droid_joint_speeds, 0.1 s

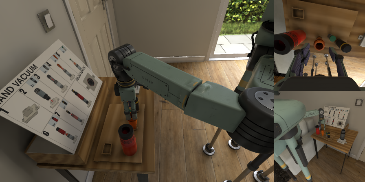R joints -45 98 86 103 82 92 130, 720 -59 148, 0 0 -100, -14 -99 0, 60. Torso joints 607. Base. Camera 742 353 618, -10 -74 -67, -98 20 -8

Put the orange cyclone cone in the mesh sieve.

[0.00, -0.04, 0.05, 0.01, 0.04, -0.04, -0.01, 0.50, 0.000, 0.000, 0.000, 0.00]
